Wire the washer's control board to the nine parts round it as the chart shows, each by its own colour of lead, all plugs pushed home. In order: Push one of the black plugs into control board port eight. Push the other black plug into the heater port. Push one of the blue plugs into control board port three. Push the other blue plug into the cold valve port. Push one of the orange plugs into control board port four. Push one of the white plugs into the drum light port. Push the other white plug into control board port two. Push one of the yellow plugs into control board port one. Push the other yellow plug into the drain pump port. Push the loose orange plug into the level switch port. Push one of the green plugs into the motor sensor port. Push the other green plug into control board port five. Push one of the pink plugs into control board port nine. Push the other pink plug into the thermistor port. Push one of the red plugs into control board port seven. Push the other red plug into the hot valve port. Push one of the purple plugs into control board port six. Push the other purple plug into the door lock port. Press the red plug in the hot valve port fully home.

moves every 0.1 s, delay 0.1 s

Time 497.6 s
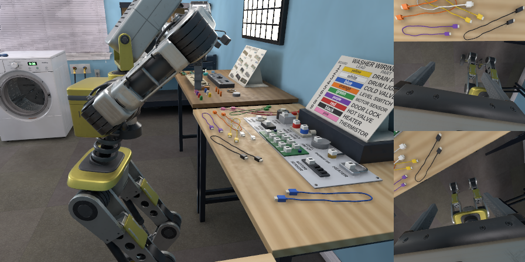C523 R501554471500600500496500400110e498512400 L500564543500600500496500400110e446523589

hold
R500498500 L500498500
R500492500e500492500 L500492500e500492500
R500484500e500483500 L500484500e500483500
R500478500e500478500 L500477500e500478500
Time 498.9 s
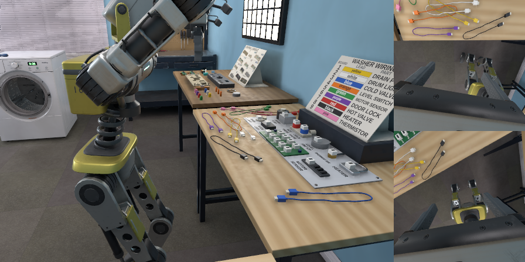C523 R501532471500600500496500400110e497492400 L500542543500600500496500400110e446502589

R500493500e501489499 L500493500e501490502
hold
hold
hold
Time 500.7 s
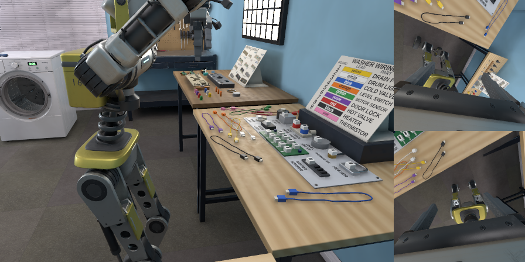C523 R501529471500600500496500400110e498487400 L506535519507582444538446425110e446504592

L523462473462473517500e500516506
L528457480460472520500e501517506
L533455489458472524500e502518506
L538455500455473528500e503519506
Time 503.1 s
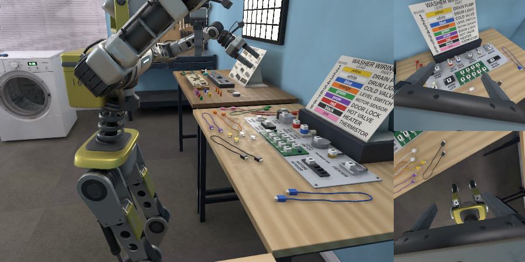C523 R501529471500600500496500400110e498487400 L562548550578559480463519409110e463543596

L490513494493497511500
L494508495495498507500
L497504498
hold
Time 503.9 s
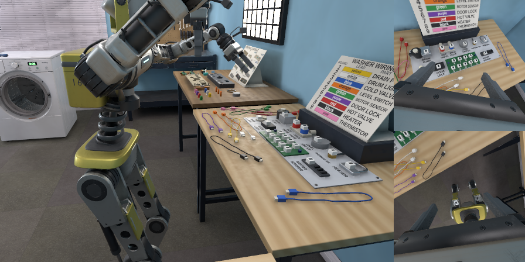C523 R501529471500600500496500400110e498487400 L558554547568569476466500406110e464545596

R499500501501500501500 L500500500500500500500
R497500502503500503500
R495501503505500506500
R492501505506500508500
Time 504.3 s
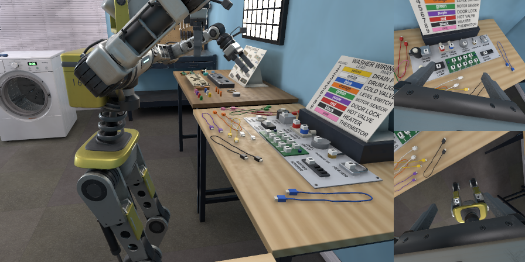C523 R500529471497600503496503400110e498487399 L558554547568570476467500406110e464545596

R490500506509501510500
R488498507511502513500
R487495508513502516500
R486492509515502518500
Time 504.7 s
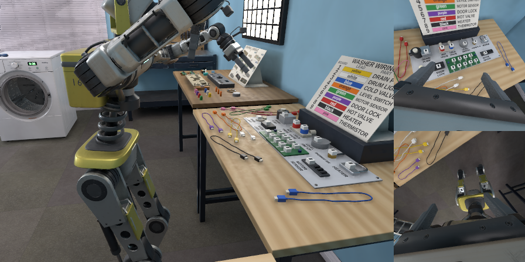C523 R496529474480596517492516402110e501493395 L558554547568570476466500406110e464545596

R485489509516503520500
R486484508518505523500
R488478507519506525500
R492473504520507527500
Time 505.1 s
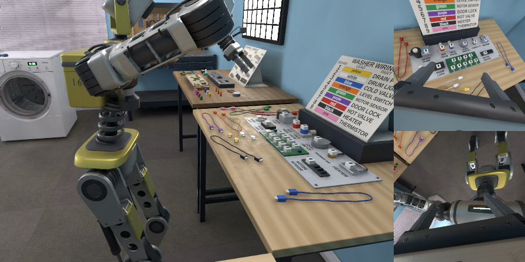C523 R489522478453577542478536409110e505503389 L558554547568570476466500406110e464545596

R497468501520508529500
R504463497521509531500
R512460492521511532500e495536475
R521460486521512534500
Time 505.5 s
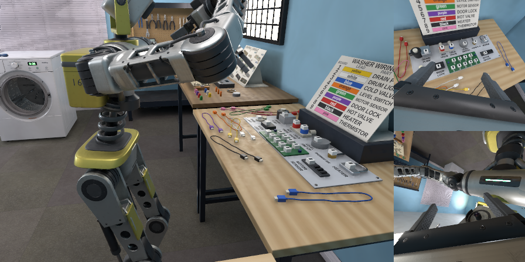C523 R490508477435534568448545428110e507519380 L558554547568570476466500406110e464545596

R530461479520513536500
R541465473519514538500
R549470466519515539500
R556478460518516540500
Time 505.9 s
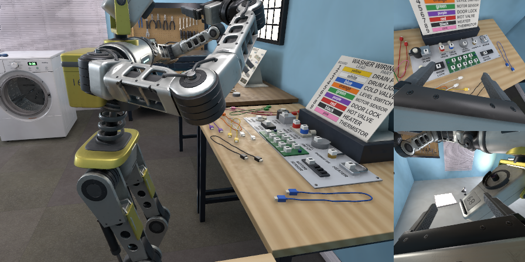C523 R505491467448477583415524453110e502536369 L558554547568570476466500406110e464545596

R562489454516516540500
R565501449515515541500e468529477
R566513445514515542500e465525478
R564526443513515542500e463521480
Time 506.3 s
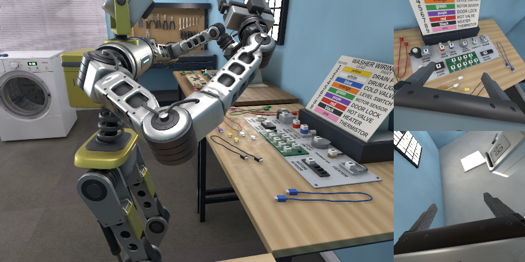C523 R532488446496440580406474476110e489550358 L558554547568570476466500406110e464545596

R559537443512514541500
R553547443511513541500
R546557444510513542500
R539556449508512543500
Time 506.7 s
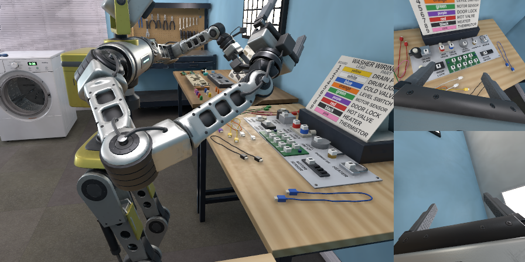C523 R557506421551443564435425484110e473558350 L558554547568570476466500406110e464545596

R531538462507510539500
R524518476506507532500
R517507486506503529500e503487497
R510501491508501527500e506490499
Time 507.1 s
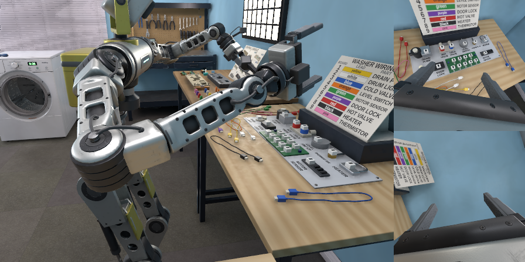C523 R570520406582475551482404481110e464555345 L558554548568570476467500406110e464545596

R503501497510499526500e506494500
R499508496511499528500e504496500
R493528490513499533500e495498498
R486547484514500536500e484500495
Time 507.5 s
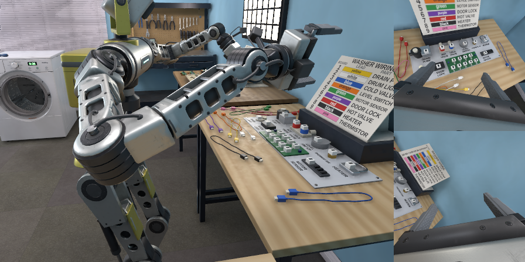C523 R571524404586503551523409466110e466552345 L558554548568570476467500406110e464545596

R480554482513501536500e480500494
R476550485512502534500e482499495
R474543489511502531500e484498496
R472536493510501528500e485495496
